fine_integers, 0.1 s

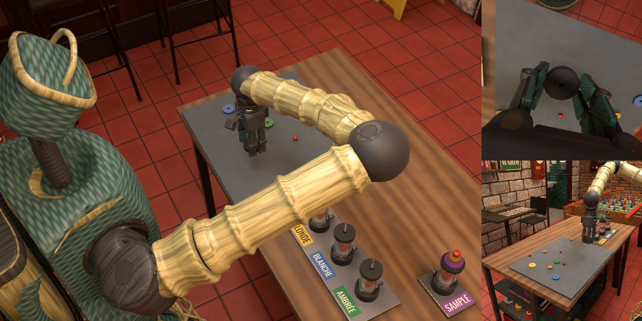R 574 53 977, 0 1 -100, 24 97 1, 51. Base. Camera -53 -791 2124, 37 54 -76, 77 -63 -7
57445,5311,97655,3793,31165,191,5056,0,0,0

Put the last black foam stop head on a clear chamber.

57535,94,99781,3814,31192,60,4084,3,7,0
